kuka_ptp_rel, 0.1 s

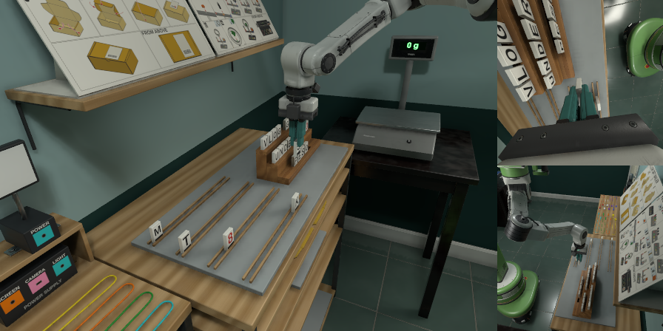R joints 78 93 -120 129 73 -64 -29, 694 -177 157, 0 0 -100, -99 12 0, 9. Torso joints 550. Base. Camera 511 656 520, 33 -83 -46, -94 -35 -4

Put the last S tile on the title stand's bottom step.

PTP_REL {A1 1.50, A2 0.44, A3 0.20, A4 -2.36, A5 1.71, A6 0.70, A7 -4.30}
GRIP(0.0)
